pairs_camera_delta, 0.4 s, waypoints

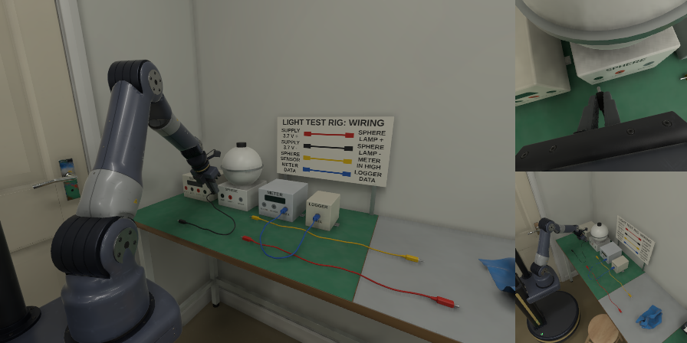R -183 78 1020, 27 74 62, 85 11 -51, 12. Base. Camera 412, -2 -97 -24

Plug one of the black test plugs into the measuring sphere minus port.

position x=+6 y=+24 z=+16 rotation rx=-0.1 ry=+0.0 rz=+0.4 grip=-12 | base forward=+0 left=+0 turn_left=+0.0
